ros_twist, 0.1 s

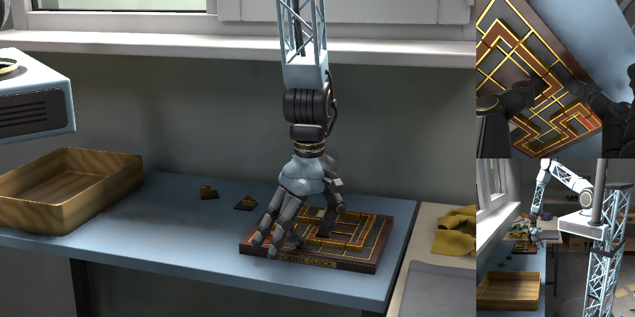R 644 -47 50, 3 1 -100, -99 12 -3, 33, tips 0 -28 176, 30 102 173, 0 28 177, -30 106 172. Camera -61 -992 624, 47 82 -33, 86 -51 -3

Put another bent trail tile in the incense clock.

twist: {linear: {x: 0.001, y: 0.000, z: 0.032}, angular: {x: 0.00, y: 0.00, z: 0.00}}
gripper: {position: 0.034}
thumb: {thumb_x: 0.000, thumb_y: 0.000, thumb_z: 0.000}
index: {index_x: 0.000, index_y: 0.000, index_z: 0.000}
middle: {middle_x: 0.000, middle_y: 0.000, middle_z: 0.000}
ring: {ring_x: 0.000, ring_y: 0.000, ring_z: 0.000}
